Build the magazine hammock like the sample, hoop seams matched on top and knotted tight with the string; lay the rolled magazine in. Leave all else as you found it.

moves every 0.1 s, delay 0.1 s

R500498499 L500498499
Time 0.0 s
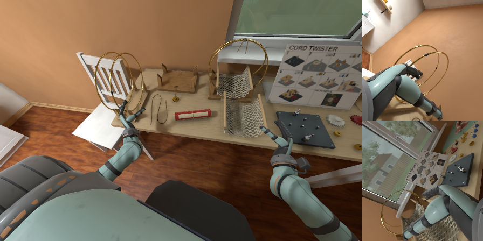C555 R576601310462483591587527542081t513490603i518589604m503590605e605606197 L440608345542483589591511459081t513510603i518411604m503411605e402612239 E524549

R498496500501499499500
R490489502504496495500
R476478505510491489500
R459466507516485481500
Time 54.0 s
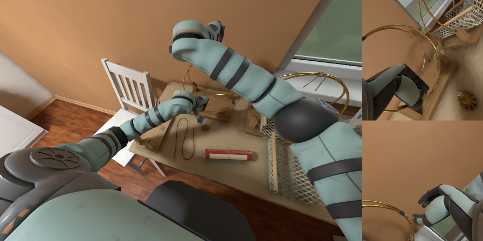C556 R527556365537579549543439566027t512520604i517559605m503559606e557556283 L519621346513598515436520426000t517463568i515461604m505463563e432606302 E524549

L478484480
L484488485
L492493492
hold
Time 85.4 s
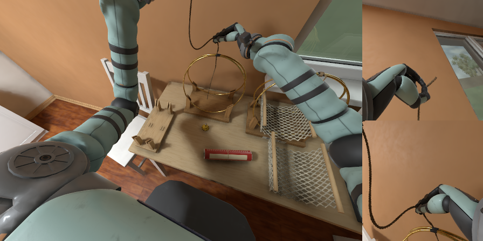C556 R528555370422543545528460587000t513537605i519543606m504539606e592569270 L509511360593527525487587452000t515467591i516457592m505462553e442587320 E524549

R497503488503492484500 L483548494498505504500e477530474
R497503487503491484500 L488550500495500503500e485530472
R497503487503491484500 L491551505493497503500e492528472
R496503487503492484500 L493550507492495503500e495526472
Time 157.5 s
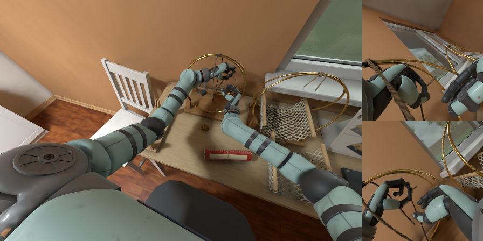C556 R547606365458498591590494542017t513524604i518554605m503554605e585596257 L555595375585550515451586489000t515467591i516457592m505462553e467599307 E524549

hold
hold
hold
hold
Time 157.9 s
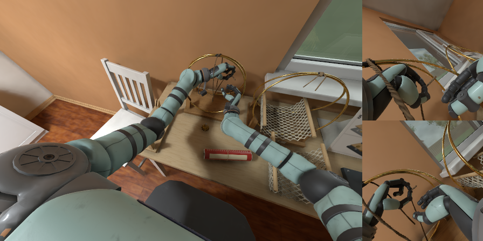C556 R547606365458498591590494542017t513524604i518554605m503554605e585596257 L555595375585550515451586489000t515467591i516457592m505462553e467599307 E524549

hold
R496498505
R493498511
R491498513
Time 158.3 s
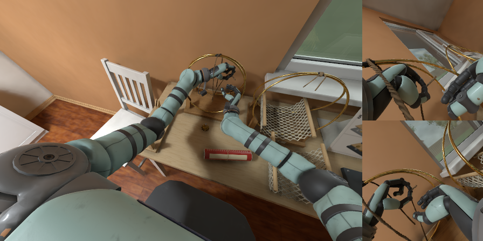C556 R547607366458498591590494542017t513524604i518554605m503554605e584596258 L555595375585551515451586489000t515467591i516457592m505462553e467599307 E524549

R492499513
R492499513
R492498512
R493498512
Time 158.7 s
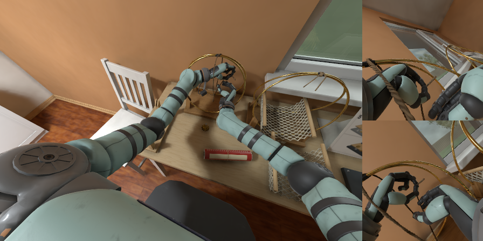C556 R544607372458498591590494542017t513524604i518554605m503554605e577594263 L555595375585551515451586489000t515467591i516457592m505462553e468599307 E524549

R494498511
R495498510
R496498508
R498498504
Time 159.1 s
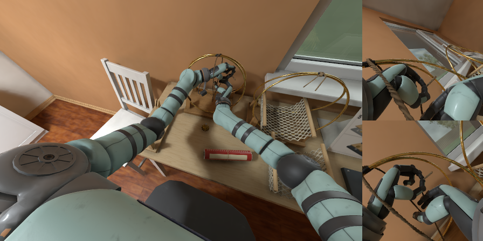C556 R541607378458498591590494542017t513524604i518554605m503554605e570592267 L555595375585550515451586489000t515467591i516457592m505462553e468599307 E524549

hold
hold
Rt500503500i500497500m500497500
Rt500505500i500495500m500495500
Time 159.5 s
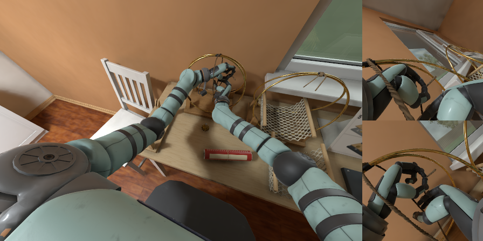C556 R540607379458498591590494542017t513524604i518554605m503554605e569591268 L555595375585550515451586489000t515467591i516457592m505462553e468599307 E524549

Rm500495500
Rt500505500i500495500m500495500
Rt500504500i500495500m500495500
Rt500504500i500495500m500495500
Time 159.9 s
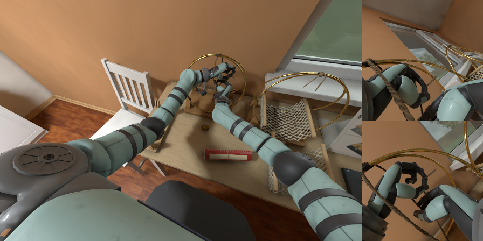C556 R540607379458498591590494542008t513529604i518549605m503549605e569591268 L555595375585550515451586489000t515467591i516457592m505462553e468599307 E524549

Rt500504500i500494500m500495500
Rt500504500m500495500
Rt500505500m500497500
Rt500505500i500494498m500494500
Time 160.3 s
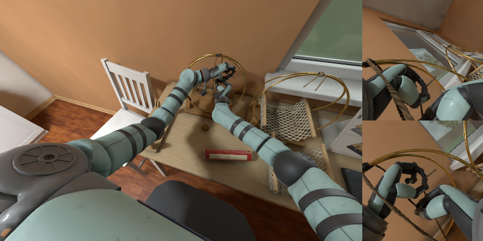C556 R540607379458498591590494542000t513533605i518544606m503543606e569591268 L555595375585550515451586489000t515467591i516457592m505462553e468599307 E524549

Rt500506500
Rt500506499i499496498m500498499
Rt500507497i499494498m500498498
Rt501513496i498491497m501496498
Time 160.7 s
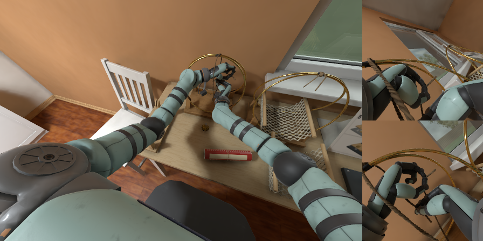C556 R540607379458498591590494542000t513535606i519542605m503539606e569591268 L555595375585550515451586489000t515467591i516457592m505462553e468599307 E524549

hold
hold
hold
R504497491
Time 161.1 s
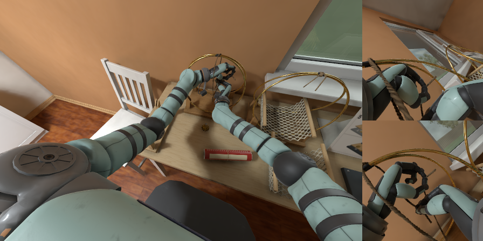C556 R540607379458498591590494542000t512537605i517541605m504539606e569591268 L555595375585550515451586489000t515467591i516457592m505462553e468599307 E524549

R507497483
R509498480500499499500
R509498481
R508498481500499499500e520503490
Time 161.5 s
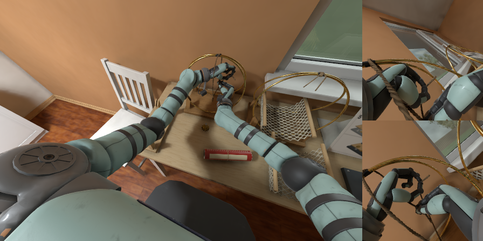C556 R542607374457499590590493543000t512537605i517542605m504539606e575594264 L555595375585550515451586489000t515467591i516457592m505462553e467599307 E524549

R507498481500499498500
R505496481499499496500
R503495480499499494500
R501494480500499491500
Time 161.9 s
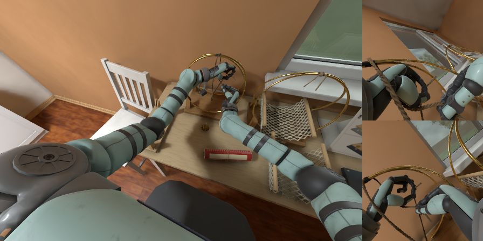C556 R545606366456502590589491544000t512537605i517542605m504539606e584595258 L555595375585550515451586489000t515467591i516457592m505462553e467599307 E524549

R499494481500499490500
R498495483499499491500
R498495486499499493500
R499496491500499496500
